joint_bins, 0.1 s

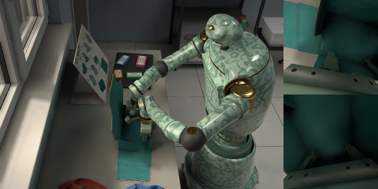R joints 72 1 -62 79 99 -134 32, 532 21 735, 0 0 -100, 99 -16 0, 90. L joints 101 42 -96 109 112 -98 89, 510 177 771, 1 0 -100, -14 -99 0, 0. Torso joints 174. Base. Camera 688 1274 1941, -11 -77 -63, -99 11 4

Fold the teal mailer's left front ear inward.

128 128 128 128 128 128 128 209 134 127 129 126 137 124 128 5 128 128 128 128
